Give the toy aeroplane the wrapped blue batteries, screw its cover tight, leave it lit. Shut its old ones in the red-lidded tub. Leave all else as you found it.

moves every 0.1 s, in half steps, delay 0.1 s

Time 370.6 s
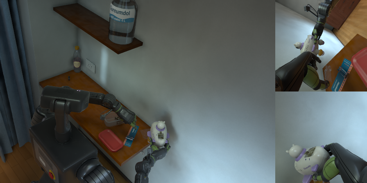C539 R576785485498513599600503502073t514503625i520592626m504590625r488585621l472604602e540798365 L532791517534591524421514560044t515494624i515413625m506457574r490460566l478461559e426762542

R578498415 L522570513460464544500
R558496439500500498500 L516550510470474531500
R524494472 L505522503488488512500
hold
L496496501500500500500
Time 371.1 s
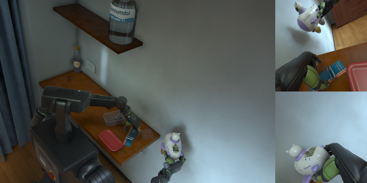C539 R593785468497513599600502503073t514503625i520592626m504590625r488585621l472604602e543786349 L536807519500600500406500535044t515494624i515413625m506457574r490460566l478461559e439765538

Rt506554487i500463495
hold
L498498500
hold
R494496501 L495498505
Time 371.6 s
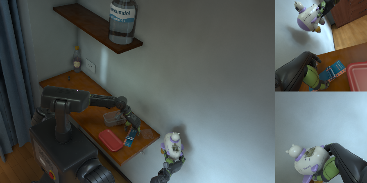C539 R593785468497513599600502502073t514503625i521592626m504590625r488585621l472604602e543786350 L536807519499600500406499535044t515494624i515413625m506457574r490460566l478461559e439765538

hold
Rt507554487
R498498500
hold
L496500499
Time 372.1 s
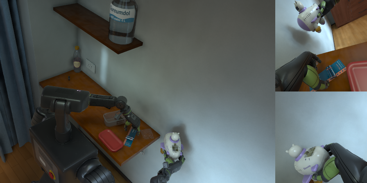C539 R592785468497513599600502502073t515503625i521592626m504590625r488585621l472604602e543786350 L536807519500600500406500535044t515494624i515413625m506457574r490460566l478461559e439765538

L494516499500494500500
L490534498500486500500
L491536497502488500500
L494528499502494498500
L498522500500498498500
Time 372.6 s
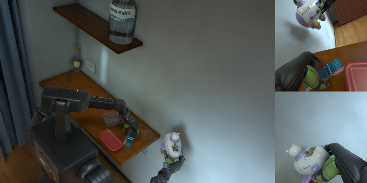C539 R592785468497513599600502502073t515503625i521592626m504590625r488585621l472604602e543786350 L534813519499600500404499529044t515494624i515413625m506457574r490460566l478461559e437768538

L498520500
hold
L498502498
hold
Rt507554487 Lt500495500i500505500
hold
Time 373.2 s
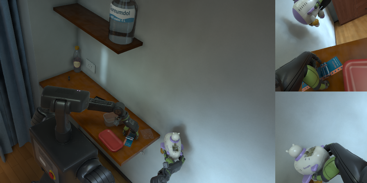C539 R592785468497513599600502502073t515503625i521592626m504590625r488585621l472604602e543786350 L535817519500600500404500528044t515494624i515413625m506457574r490460566l478461559e436770537

Li500505500
Lt500496500i500505500
Lt500496500i500505500
Li500505500
Lt500497500i500505500
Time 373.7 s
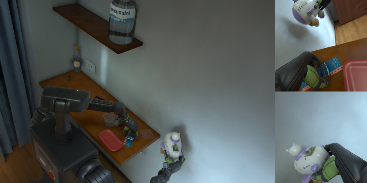C539 R592785468497513599600502502073t517503625i521592626m504590625r488585621l472604602e543786350 L535817519500600500404500528034t515487624i515421625m506457574r490460566l478461559e436770537

Lt500496500i500505500
L496498501t501500500i500501500
Lt501496500i501504500m501500499r500500498l501500499
Lm501500497r500500497l501499498
Lt500495499i500505499l501500497
Li500505499m500500497r500500497
